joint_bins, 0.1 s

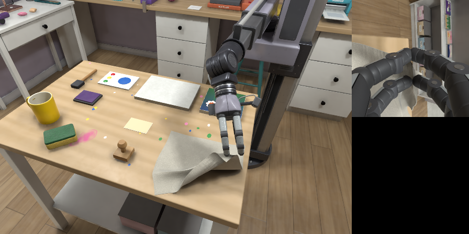R joints -82 122 109 37 -47 -31, 56 884 874, -35 73 -58, 2 63 78, 0, tips 18 -3 146, 18 6 147, -18 10 146, -18 -6 145. Torso joints 687. Camera 72 1314 1340, 24 -71 -66, -94 -33 1

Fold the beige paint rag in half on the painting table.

128 125 125 129 128 141 0 128 128 128 128 128 128 128 128 128 128 128 128 128
